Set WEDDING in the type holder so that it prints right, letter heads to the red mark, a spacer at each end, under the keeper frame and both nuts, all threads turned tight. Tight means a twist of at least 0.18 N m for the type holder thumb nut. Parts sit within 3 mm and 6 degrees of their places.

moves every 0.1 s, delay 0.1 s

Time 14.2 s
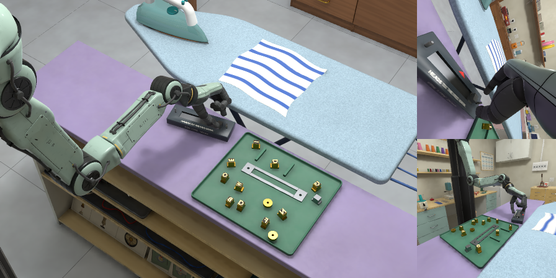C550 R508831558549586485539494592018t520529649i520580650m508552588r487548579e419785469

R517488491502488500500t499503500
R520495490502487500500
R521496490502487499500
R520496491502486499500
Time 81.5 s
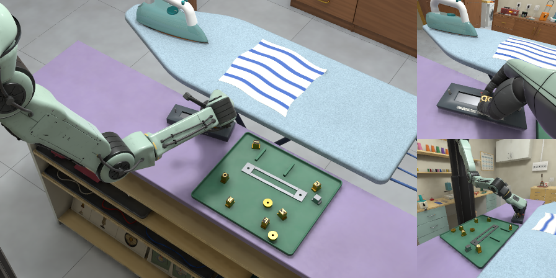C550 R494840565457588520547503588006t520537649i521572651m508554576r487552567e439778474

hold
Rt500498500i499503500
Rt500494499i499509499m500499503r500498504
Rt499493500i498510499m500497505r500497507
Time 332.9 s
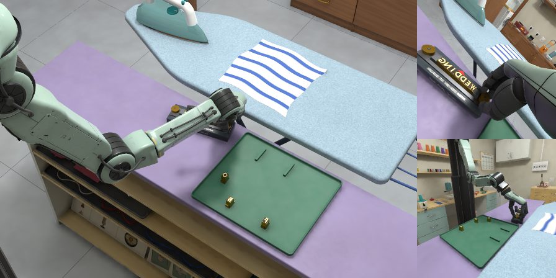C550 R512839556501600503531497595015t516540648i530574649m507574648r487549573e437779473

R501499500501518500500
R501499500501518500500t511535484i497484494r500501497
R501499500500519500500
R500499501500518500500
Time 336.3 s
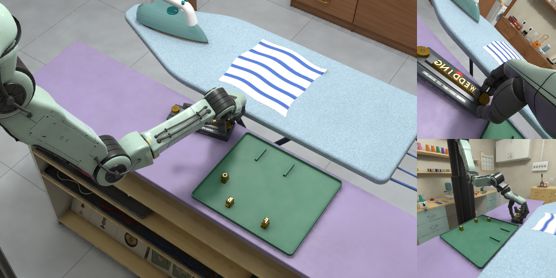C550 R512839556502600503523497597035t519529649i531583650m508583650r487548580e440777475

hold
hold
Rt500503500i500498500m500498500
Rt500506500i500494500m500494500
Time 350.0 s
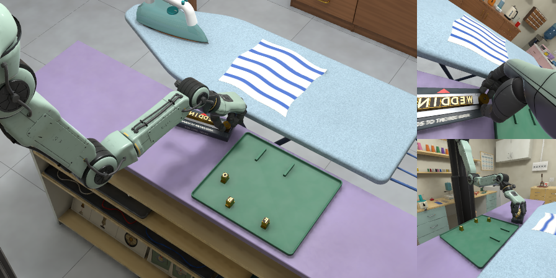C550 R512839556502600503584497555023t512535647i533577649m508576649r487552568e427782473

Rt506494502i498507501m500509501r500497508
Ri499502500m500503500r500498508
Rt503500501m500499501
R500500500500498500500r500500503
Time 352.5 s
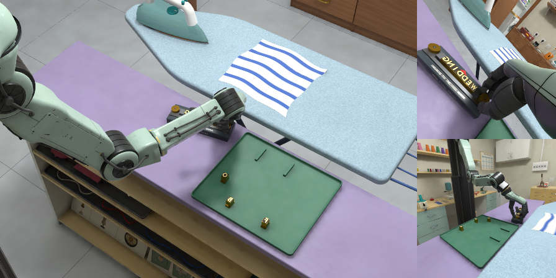C550 R512839556501600503516497599017t519539648i531575650m508573650r487548577e441777475

R499499500500515500500t505538483i497479492m499482491r500500497
R499499500501518500500r500500497
R500499500501518500500m498481491r500501497
R500499500500518501500
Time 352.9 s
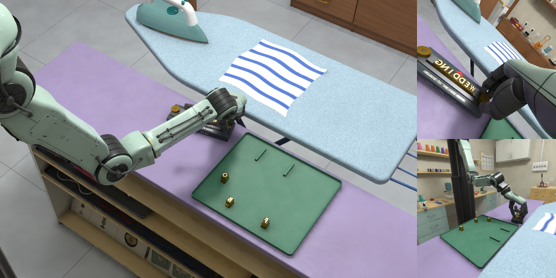C550 R512839556501600504537496593015t516539648i531573650m509574650r487548573e435780473

R500499500500518501500t510536485i496482494m498481491r500501497
R501499500500519500500t512535485i497483494r500501497
R500499500500519500500t513534486i497484494
R499499501501518500500t513532487m500486494r500501498
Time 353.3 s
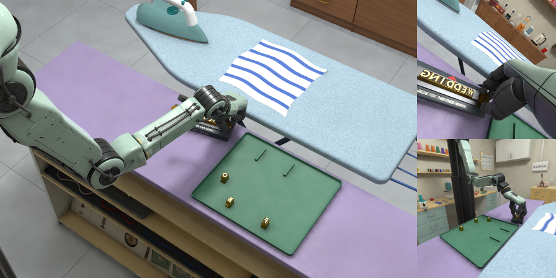C550 R513839556501600503562497579012t514540648i532573650m507570649r487550569e431782472

R499499501500518500500t513530488m500488495r500502499
R499499501500518500500t514529489m499489495
R499499501500517500500t515528489i495484494r500501499
R499499501500510500500t517528490i495485495m499489495
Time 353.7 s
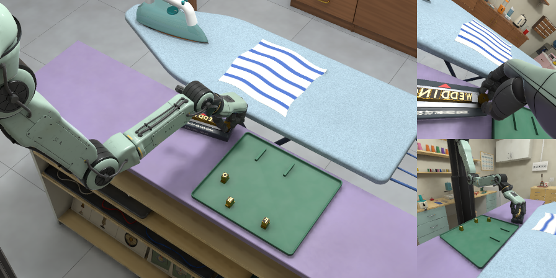C550 R512839556502600504580496560012t511541647i533573650m507571649r487552568e428782473

R500499501500504500500t518527490
Rt519527490
hold
Rt514519494i497489496m500492496
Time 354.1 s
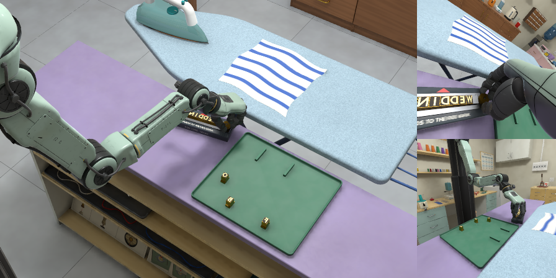C550 R513839556502600504583496555014t511540647i532574650m507571649r487552567e427782473

Rt504506499i499496499m500498499
Rt499500500i501500500m500501500
Rt500499500
Ri500501500m500501500
Rt502500500m500501500
Rt502498500i499504500m500504500
Rt505493500i499507499m500508500r500498504
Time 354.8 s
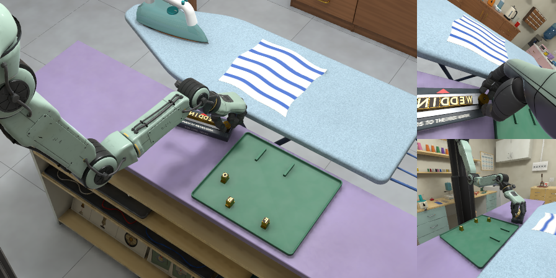C550 R512839556502600504584496555018t510537648i532576651m507573649r487552567e427782473

Rt508490500i499508499m500511500r500498506
Rt507493501i499505500m501507501r500499508
Rt504497501r500499507
Rr500499506
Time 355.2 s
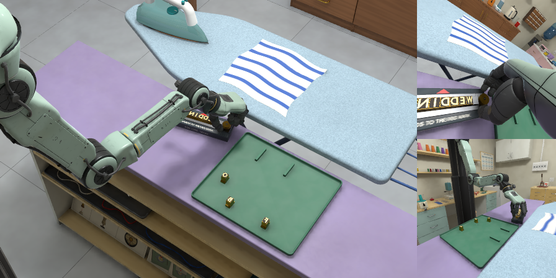C550 R512839556502600504584496555036t518528648i531584650m508584650r487550574e427782473

R500500500500497500500i500499500r500499504
R500500500499488500500t501501500
R500500500499479499500
R500500500500474499500
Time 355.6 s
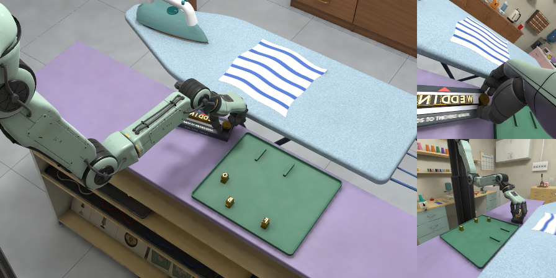C550 R512839556502600503576497565036t519529649i531583650m508583650r487549579e429782472

R500500499500473500500
R500500499500473500500
R500500500500472500500
R500500500499471500500
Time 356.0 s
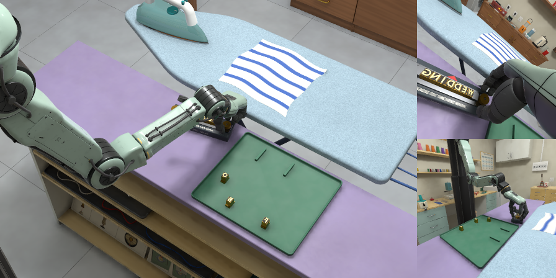C550 R512839556502600503544496590035t519529649i531583650m508583650r487549579e435780473

R500500500500474500500
R500500499500485500500
R500500499
hold
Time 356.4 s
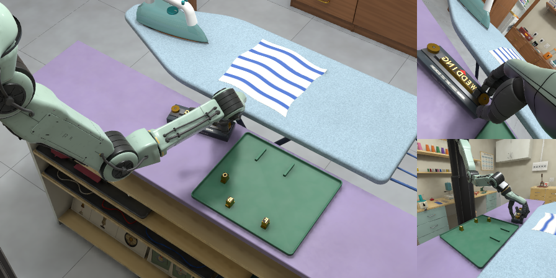C550 R512839556502600503515497599035t519529649i531583650m508583650r487549579e441777475

Rt500502500i500496500m500497500
Rt500506500i500493500m500493500
Rt500509500i500490500m500490500
Rt500511500i500493499m500489499
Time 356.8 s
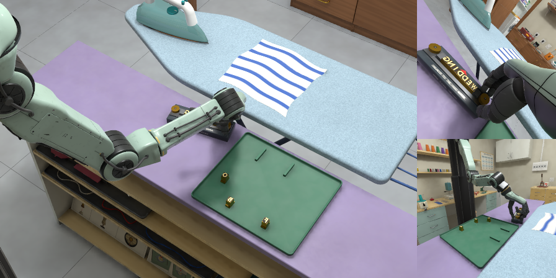C550 R512839556501600503515497599027t519533649i531578650m508579650r487549579e441777475

Rt500509500i500499499m500494499
Rt500501499i499495499m500498499
Rt502516494i498488497m499492496r500500498
Rt504530487i497481494m499484492r500500496
R499500500500502500500t505538484i497478492m499481491
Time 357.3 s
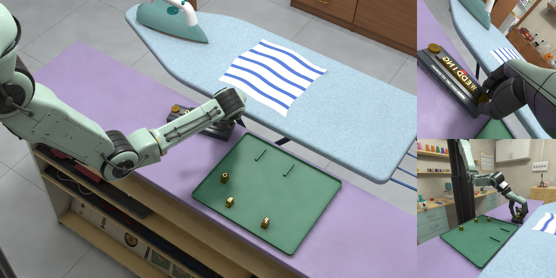C550 R512838556501600503516497599017t519538648i531575650m508573650r487549578e441777475

R499500500500509500500r500500497
R499500500500515500500t505537484i497478492r500500497
R499500500500518500500r500500497
R499500500500518501500t507536485i496481493r500501497
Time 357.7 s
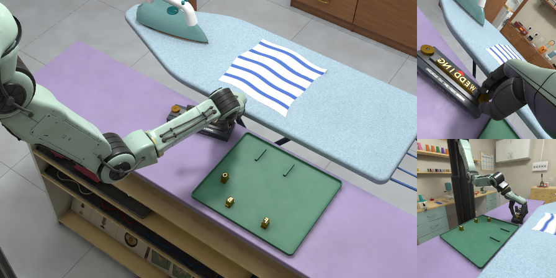C550 R512839556501600503531496595015t517539648i532573650m509573650r487549574e437779473

R500500499501518501500t508535485i496483493r500501497
R500500499501519500500t510533487i496484494m498483492r500501497
R500500499500519500500t512531487i496485494r500501497
R500500500500518500500t513530488
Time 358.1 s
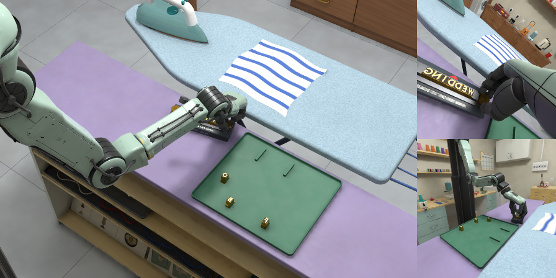C550 R512839556501600504556496583014t513539647i532571650m509574650r487550570e431781472

R500500500500518500500t514530488m499483492r500501498
R499499501500519500500t514529489i496483494m500488494r500501499
R499499501500519500500
R499499501500516500500t516528489
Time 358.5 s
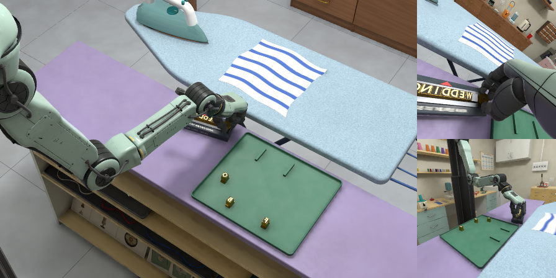C550 R513839556502600504577496564012t512540647i533573650m508570649r487551568e428782472

R499499501500509500500t517528489
Rt518528489
Rt519528489
hold
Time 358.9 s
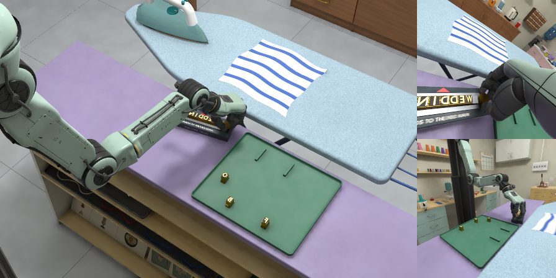C550 R512839556502600504583496555013t512540647i533573650m508571649r487551568e427782473

Rt513518494i496488496m499491496
Rt503504499i499497499m500498499
Rt500499500i500501500m500501500
hold
Rt501500500i500501500
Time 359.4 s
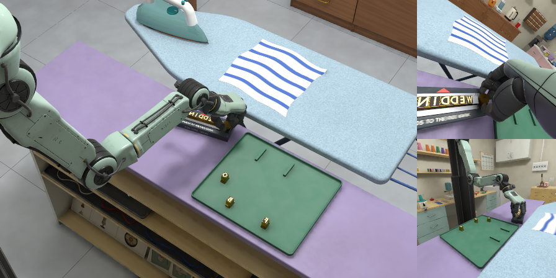C550 R512839556502600504583496555017t511538647i534574650m508573649r487551568e427782473

Rt501500500i500501500m500501500
Rt501497500i500504500m500503500
Rt504493501i500508500m500508500r500498504
Rt507489501i498510500m500513500r500497507
Rm500509500r500497508
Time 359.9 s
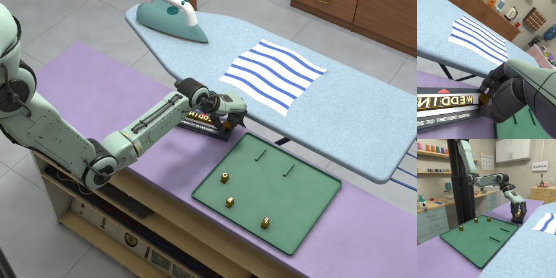C550 R512839556502600504583496555032t515531648i533582650m508581649r487549571e427782473

Rt504495500r500499507
Rt502499500i499501499r500500505
hold
Ri499500500
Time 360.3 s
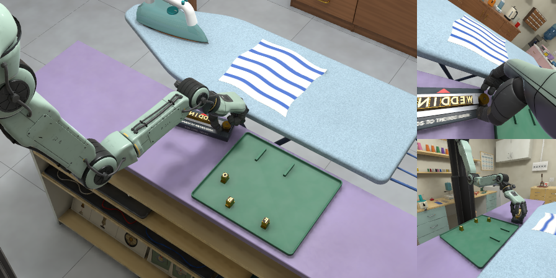C550 R512839556502600504583496555040t519527648i531586650m508586649r487548579e427782473

Rr500500501
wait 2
R500488500
R499475499t500498501i500502500m500502501
R494469495502499498500t500494501i500506500m500506501
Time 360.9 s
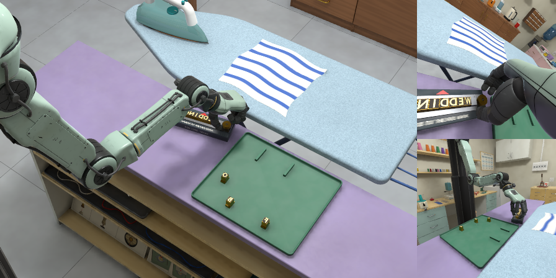C550 R512833556502600504583496555041t519526648i531586650m508586650r487548580e427782473

R489468489505497495500t500491500i500509500m500509500
R482470481508496492500t500492500i500508500
R476473475510495489500
R473476473511494487500
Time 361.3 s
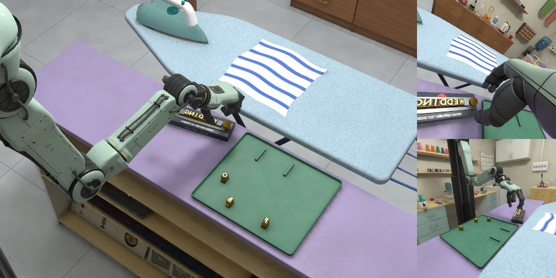C550 R505820549514598516579479558059t519517649i531595650m508595650r487548580e415787461

R473476473511493486500m500501500
R476478476509494487500
R479481478508495489500
R484486484507496491500
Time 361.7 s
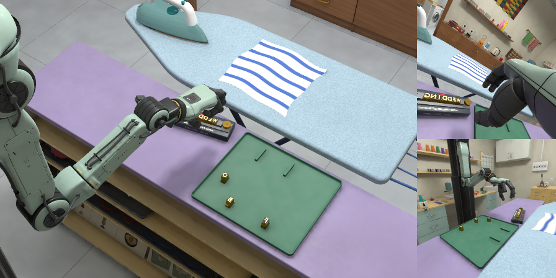C550 R495809539531590531567456560060t519516649i531596650m508596650r487548580e398789444

R489491489505497494500
R495496495502499497500
hold
R500501500
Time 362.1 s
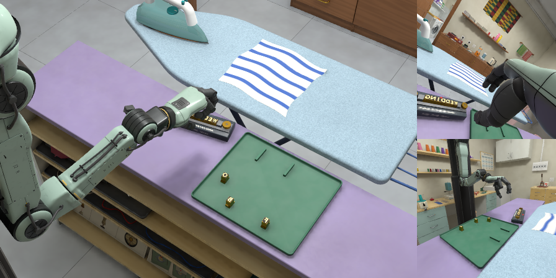C550 R492806537536586536563450560060t519516649i531596650m508596650r487548580e393788440

hold
hold
hold
hold
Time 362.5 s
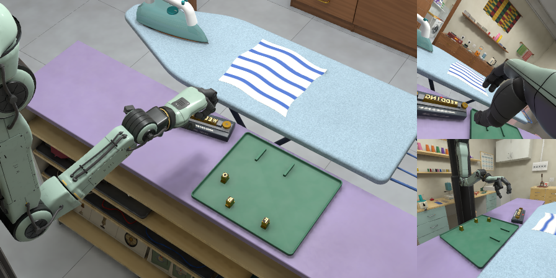C550 R492806537536586535563450560060t519516649i531596650m508596650r487548580e393788440

hold
hold
hold
hold
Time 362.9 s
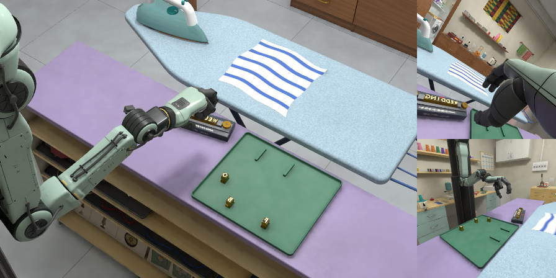C550 R492806537536587535563450560060t519516649i531596650m508596650r487548580e393788440

hold
hold
hold
hold
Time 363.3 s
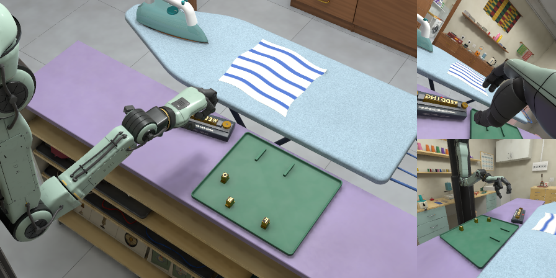C550 R492806537536587535563450560060t519516649i531596650m508596650r487548580e393788440

done
